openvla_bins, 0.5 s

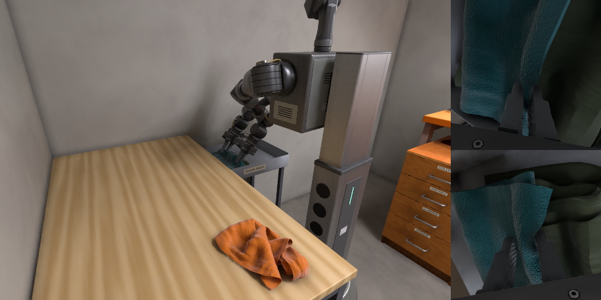R -8 10 1574, -50 86 11, 73 35 59, 24. L 73 65 1443, -54 82 18, 73 35 59, 7. Base. Camera 1320, 0 -92 -39

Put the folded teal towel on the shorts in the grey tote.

134 124 130 135 133 119 67 134 124 131 133 131 119 64 128 128 128
